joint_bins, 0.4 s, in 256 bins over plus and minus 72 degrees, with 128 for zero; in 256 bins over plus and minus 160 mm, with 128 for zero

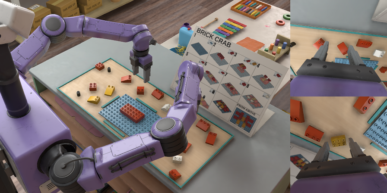R joints 106 28 70 70 -41 -101 22, 611 -176 47, 0 0 -100, -74 67 0, 62. L joints 115 14 56 64 96 94 13, 609 101 69, 0 0 -100, 3 -100 0, 62. Torso joints 605. Base. Camera -112 -772 1004, 47 55 -68, 76 -65 0

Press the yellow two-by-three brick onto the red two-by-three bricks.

125 129 130 129 125 129 128 169 128 128 128 128 128 128 128 169 127 128 128 128
